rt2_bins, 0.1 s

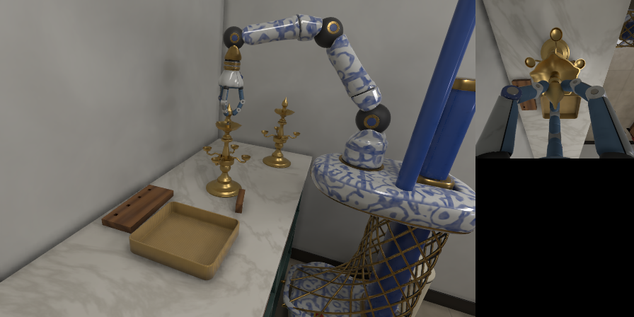R 564 120 330, 1 2 -100, -86 51 0, 24, tips 0 -19 146, 17 10 147, -18 10 146. Base. Camera 203 1038 555, 30 -87 -39, -93 -35 7

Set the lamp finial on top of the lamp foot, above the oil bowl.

0 128 128 128 128 128 128 238 128 128 128 128 128 128 128 128 128 128 128 128
